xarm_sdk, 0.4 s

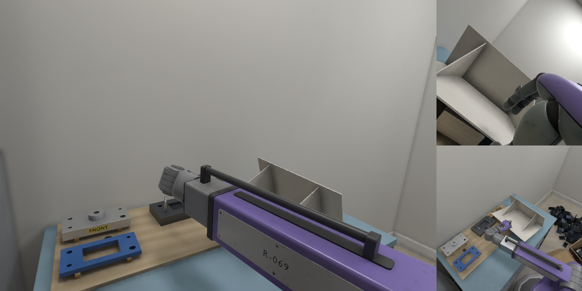R 606 60 123, 11 -51 -85, 21 -83 53, 48, tips 15 14 122, 23 76 123, 6 79 123, -8 32 79, -18 32 71. Base. Camera -63 308 473, 94 -27 -23, -27 -96 4
arm.set_servo_cartesian([606.0, 59.7, 122.5, 148.3, 0.8, 13.5])
arm.set_gripper_position(441)
arm.move_thumb(14.9, 14.5, 122.3)
arm.move_index(23.2, 76.4, 123.2)
arm.move_middle(5.8, 79.2, 123.1)
arm.move_ring(-8.4, 31.5, 78.6)
arm.move_little(-18.3, 32.2, 70.9)
base.move(0.0, 0.0, 0.0)

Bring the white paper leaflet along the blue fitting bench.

arm.set_servo_cartesian([596.1, 70.7, 114.2, 132.0, 0.7, 11.5])
arm.set_gripper_position(315)
arm.move_thumb(15.5, 20.2, 121.4)
arm.move_index(23.7, 72.4, 122.7)
arm.move_middle(5.8, 73.0, 122.1)
arm.move_ring(-8.4, 31.0, 76.6)
arm.move_little(-17.8, 32.3, 70.6)
base.move(0.2, 0.2, 0.0)
